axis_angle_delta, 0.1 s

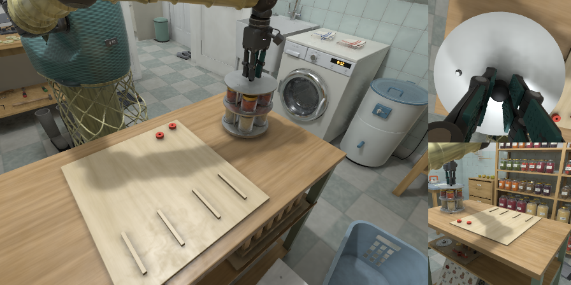R 851 95 231, 0 0 -100, -30 -95 0, 21. Base. Camera 1171 -624 565, -41 64 -65, 82 57 3

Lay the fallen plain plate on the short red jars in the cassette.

position: -0.1 0.0 -0.5; rotation: 0.27 -0.88 -0.39 0.1; gripper: 1.5
base: 0.0 0.0 0.0
